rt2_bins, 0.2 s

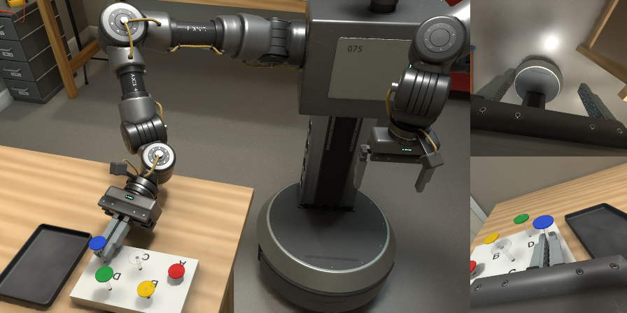R 627 -550 48, 92 -29 -25, -30 -95 0, 5. L 457 -16 107, 0 0 -100, 0 -100 0, 110. Camera 1035 -266 654, -75 -7 -65, -9 100 0

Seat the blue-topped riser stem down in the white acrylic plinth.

0 128 128 128 128 128 128 255 128 128 128 128 128 128 0
